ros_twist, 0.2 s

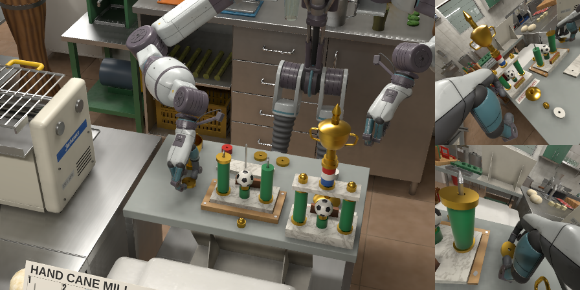R 717 -255 32, 6 19 -98, 96 -28 1, 20, tips 24 29 134, 25 86 135, 9 54 83. L 577 269 206, 0 0 -100, -94 33 0, 29, tips 24 -24 133, 24 -92 135, 9 -54 93. Base. Camera 2156 236 1273, -78 -22 -58, -27 96 0

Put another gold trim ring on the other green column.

right_twist: {linear: {x: 0.051, y: 0.070, z: 0.205}, angular: {x: 0.00, y: -0.01, z: 0.23}}
right_gripper: {position: 0.017}
right_thumb: {thumb_x: 0.000, thumb_y: 0.000, thumb_z: 0.000}
right_index: {index_x: 0.000, index_y: 0.010, index_z: 0.001}
right_middle: {middle_x: 0.000, middle_y: 0.005, middle_z: 0.004}
left_twist: {linear: {x: 0.000, y: 0.000, z: 0.000}, angular: {x: 0.00, y: 0.00, z: 0.00}}
left_gripper: {position: 0.030}
left_thumb: {thumb_x: 0.000, thumb_y: 0.000, thumb_z: 0.000}
left_index: {index_x: 0.000, index_y: 0.000, index_z: 0.000}
left_middle: {middle_x: 0.000, middle_y: 0.000, middle_z: 0.000}
cmd_vel: {linear: {x: 0.000, y: 0.000}, angular: {z: 0.00}}
